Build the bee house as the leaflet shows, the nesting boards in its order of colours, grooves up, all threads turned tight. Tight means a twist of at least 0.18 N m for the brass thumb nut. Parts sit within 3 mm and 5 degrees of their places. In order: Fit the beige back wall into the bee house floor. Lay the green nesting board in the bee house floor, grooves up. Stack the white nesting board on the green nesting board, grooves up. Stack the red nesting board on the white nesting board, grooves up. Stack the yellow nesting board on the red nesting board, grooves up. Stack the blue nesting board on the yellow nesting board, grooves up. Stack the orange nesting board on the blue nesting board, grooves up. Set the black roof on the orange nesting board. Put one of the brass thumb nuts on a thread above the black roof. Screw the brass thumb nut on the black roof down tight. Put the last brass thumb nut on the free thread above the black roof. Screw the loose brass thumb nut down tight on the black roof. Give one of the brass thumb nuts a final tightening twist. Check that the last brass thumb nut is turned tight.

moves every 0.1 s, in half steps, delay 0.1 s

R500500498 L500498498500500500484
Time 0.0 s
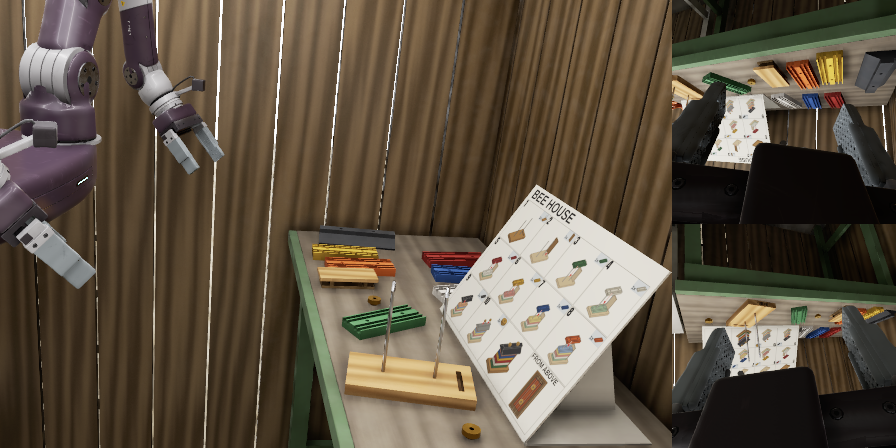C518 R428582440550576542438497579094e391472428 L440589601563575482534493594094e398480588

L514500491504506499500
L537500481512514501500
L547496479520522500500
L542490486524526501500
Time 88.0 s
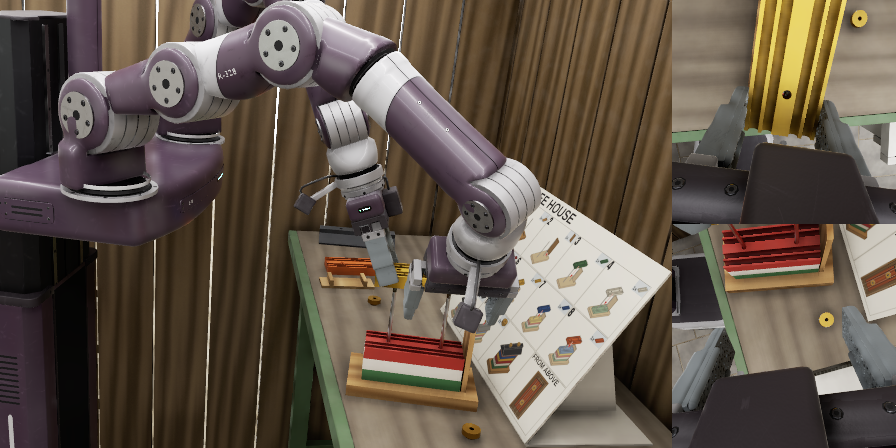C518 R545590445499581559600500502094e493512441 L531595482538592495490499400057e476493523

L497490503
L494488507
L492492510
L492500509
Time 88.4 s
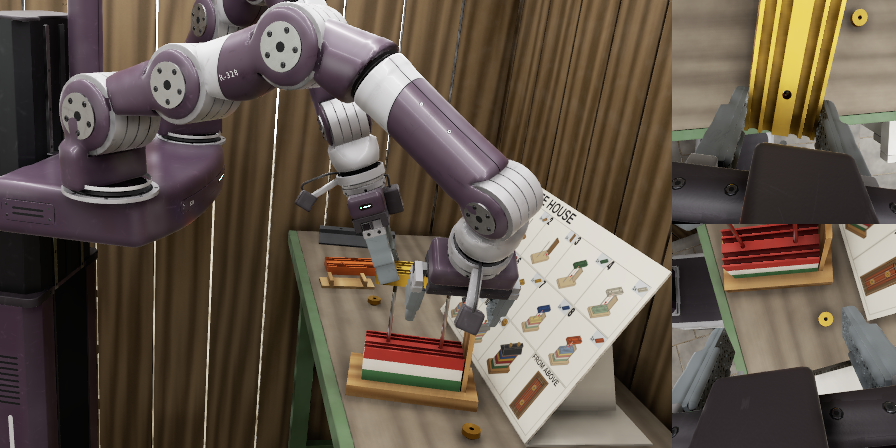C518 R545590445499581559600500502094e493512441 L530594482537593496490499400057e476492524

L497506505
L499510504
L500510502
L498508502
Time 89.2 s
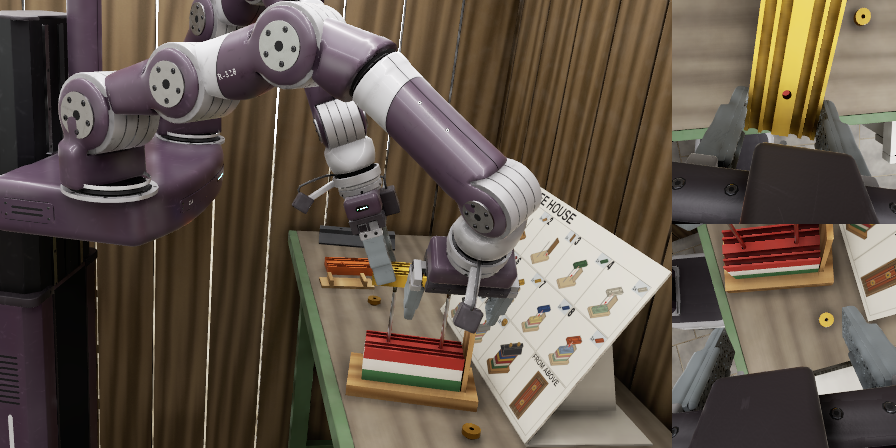C518 R545590445499581559600500502094e493512441 L530595483538592495490499400057e476493524

L497468493
L496462489
L496474491
L497490497
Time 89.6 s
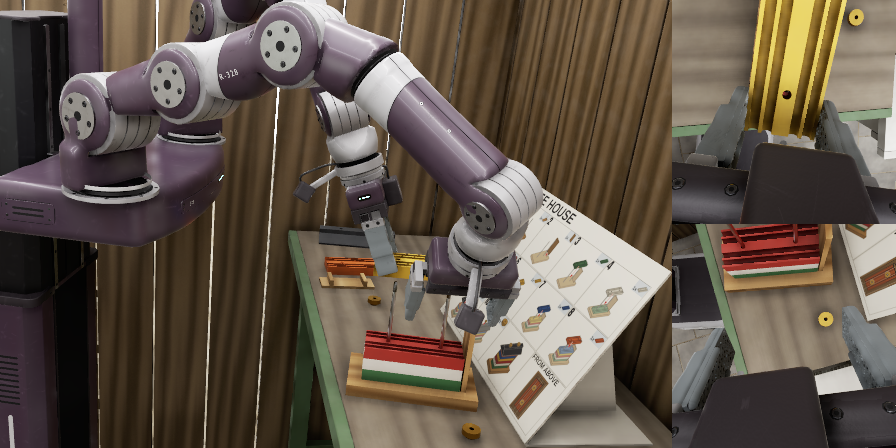C518 R545590445499581559600500502094e493512441 L530590482537593496490499400057e474490525

hold
hold
hold
L498512502501498504500
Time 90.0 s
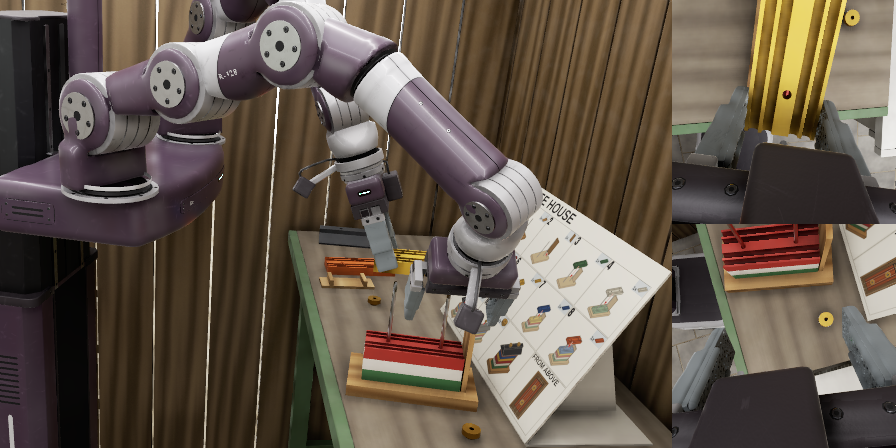C518 R545590445499581559600500502094e493512441 L530589481537593496490499400057e474490525

L498526502505496507500
L498526502503498505500
L498518502
L497512503
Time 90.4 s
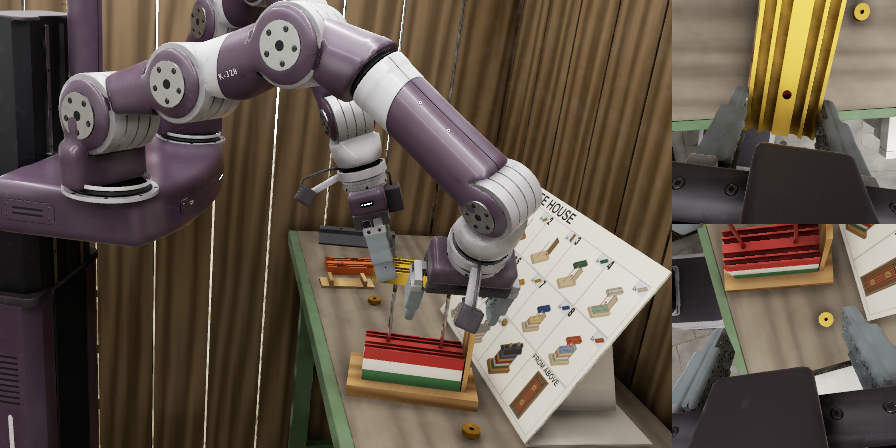C518 R545590445499581559600500502094e493512441 L530592481534594498492501400057e476493523

L497510503
hold
L498504502
hold
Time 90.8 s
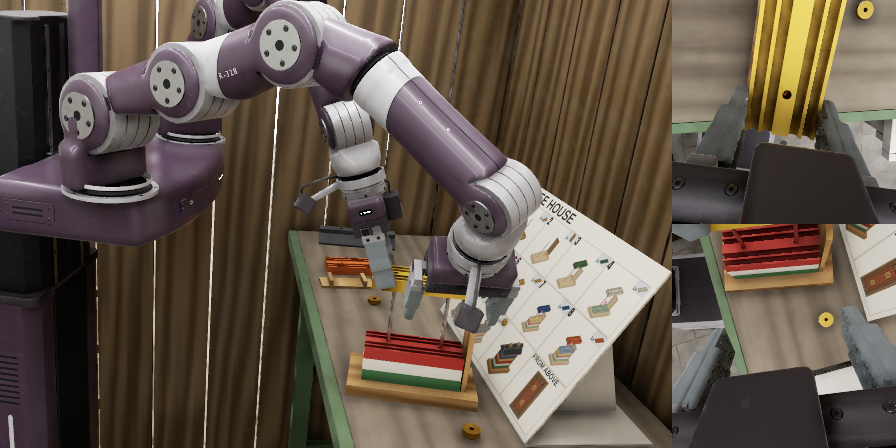C518 R545590445499581559600500502094e493512441 L530596481534594498492501400057e477495522

L498498502
L498502502
L498526502
L498552502
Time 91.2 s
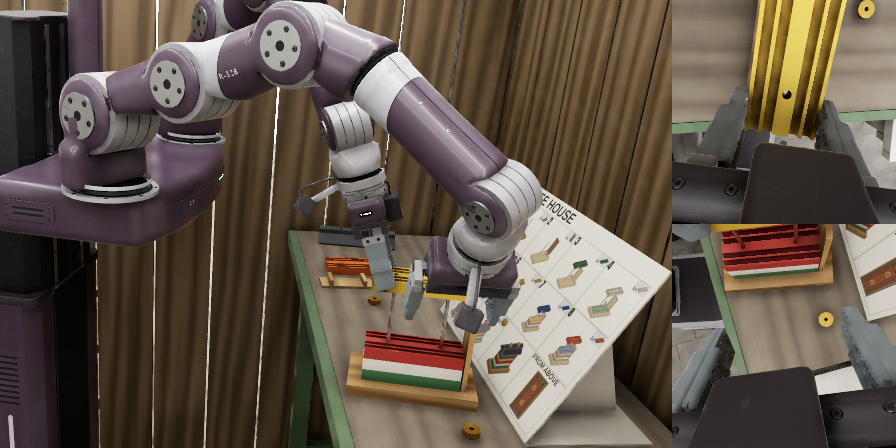C518 R545590445499581559600500502094e493512441 L530596481534594498492501400057e477495522

L500564502
L500564502
L498562502
L498556502
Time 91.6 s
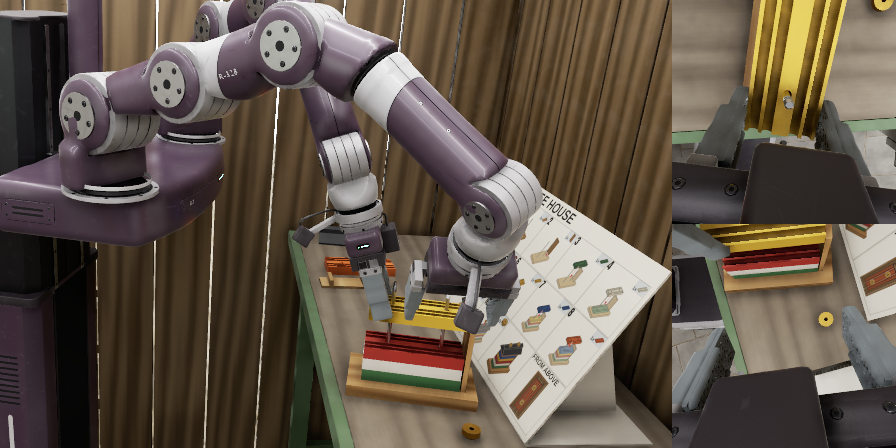C518 R545590445499581559600500502094e493512441 L530608481534594498492501400057e480503518

L498538502
L498520502
hold
hold
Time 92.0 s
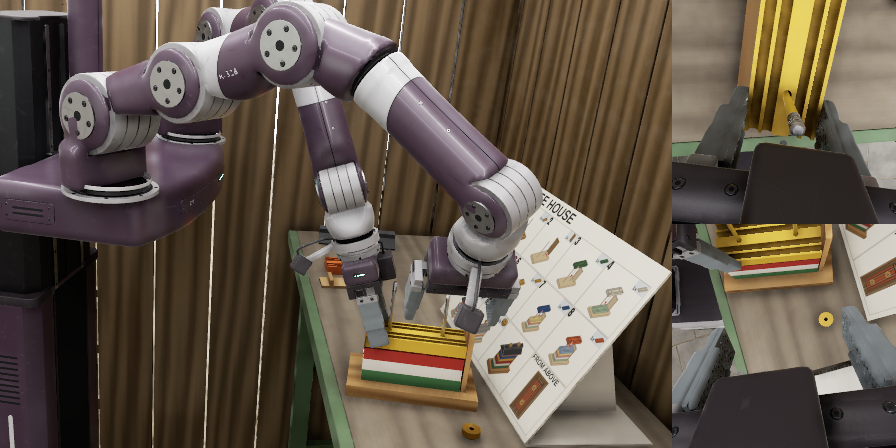C518 R545590445499581559600500502094e493512441 L530619481534594498492501400057e482510516

hold
L500500502500500500521
hold
hold
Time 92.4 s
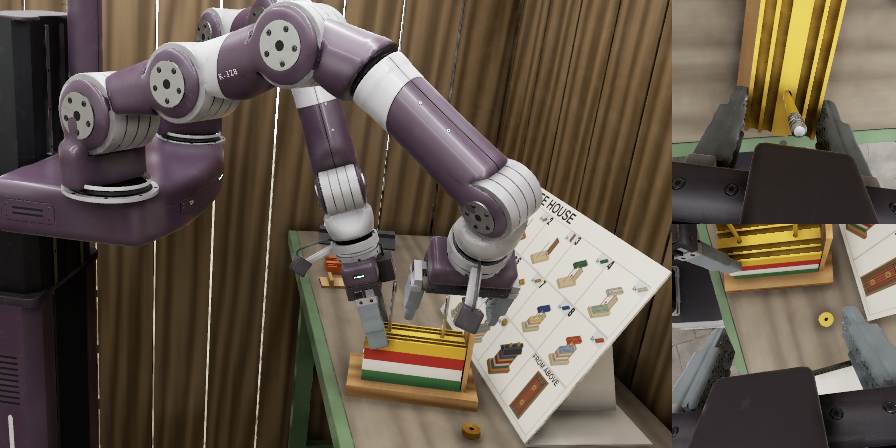C518 R545590445499581559600500502094e493512441 L530619481534594498492501400074e482510516

hold
L495490503
L481452504
Re503504497 L467416511e474426517
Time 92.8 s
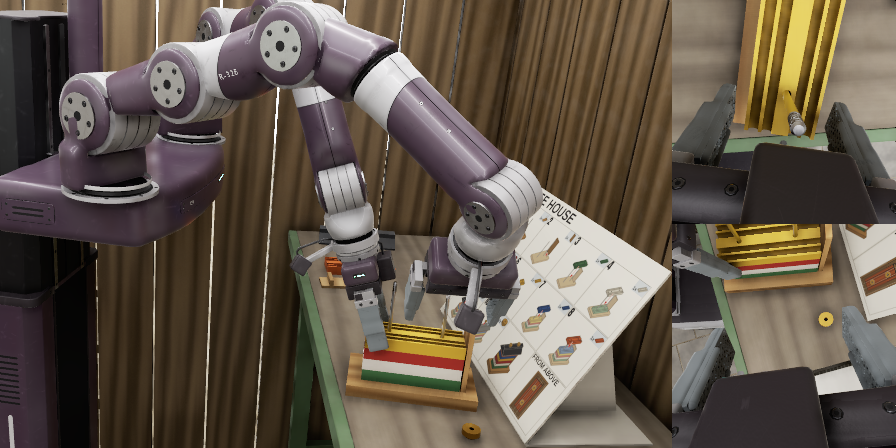C518 R545590445499581559600500502094e493512441 L530619481534594498492501400078e482510516

L469416538500496502500
L481436570502494502500
L498466596501492504500
L511492609501490504500
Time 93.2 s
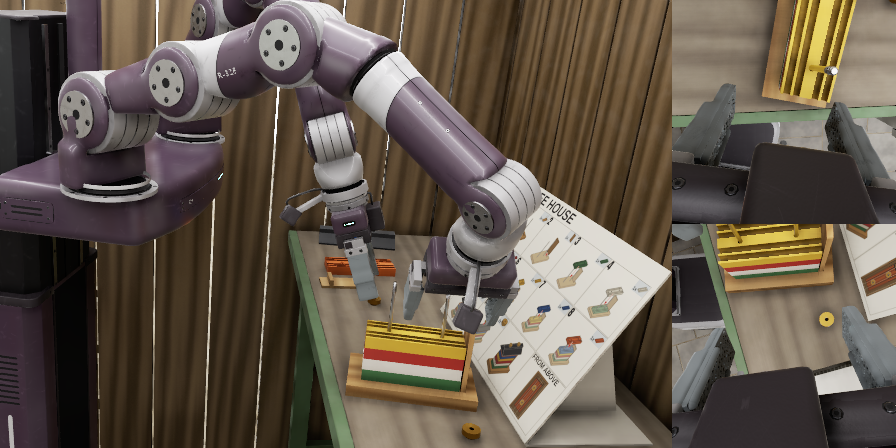C518 R545590445499581559600500502094e493512441 L524602491533594499494500400078e477494523

L521508611501490504500
L525514612501490504500
L527514610501492504500
L527514610502494502500
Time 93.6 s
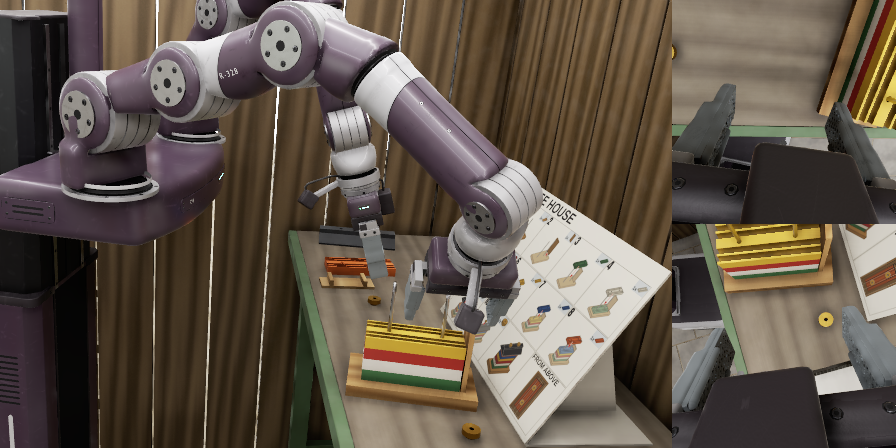C518 R545590445499581559600500502094e493512441 L529604515530595500501500400078e482489535

L529514611502494500500
L532512609500494500500
L536510608500496498500
L536510608503496497500
